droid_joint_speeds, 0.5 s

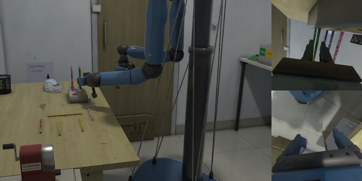R joints -15 -10 110 0 -100 34, 363 -139 41, 0 0 -100, 32 95 0, 94. L joints -4 -6 86 79 -35 -87, 552 54 96, 74 -62 -25, 64 76 0, 22. Torso joints 694. Base. Camera -309 1665 576, 30 -91 -28, -95 -31 1

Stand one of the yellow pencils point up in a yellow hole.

[0.00, 0.00, -0.01, 0.00, 0.00, 0.00, 0.00, 0.42, -0.09, 0.33, -0.73, -0.56, 1.10, 0.68, 0.000, 0.000, 0.000, 0.000]
